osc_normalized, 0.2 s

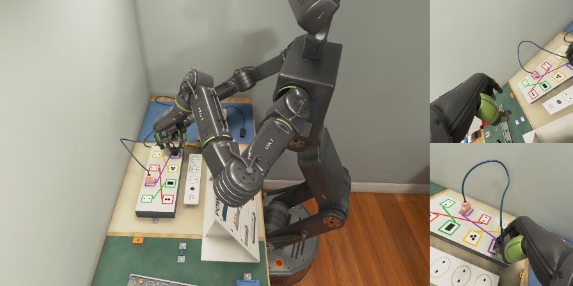R 457 183 887, -10 32 -94, 94 33 1, 9, tips 15 32 124, 15 68 125, 7 45 63, -10 43 56, -22 42 51. L 348 378 1123, -16 18 -97, -94 -34 9, 29, tips 15 -16 124, 15 -77 125, 6 -44 74, -9 -40 66, -21 -39 59. Base. Camera -10 941 1768, 26 -67 -70, -93 -37 1

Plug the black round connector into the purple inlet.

[0.000, -0.007, -0.019, 0.000, 0.000, 0.000, 1.00, 0.000, 0.000, 0.000, 0.000, 0.000, 0.000, 0.000, 0.000, 0.000, 0.000, 0.000, 0.000, 0.000, 0.000, 0.000, 0.000, 0.000, 0.000, 0.000, 0.000, 0.000, 0.40, 0.000, 0.000, 0.000, 0.000, 0.000, 0.000, 0.000, 0.000, 0.000, 0.000, 0.000, 0.000, 0.000, 0.000, 0.000, 0.000, 0.000, 0.000]
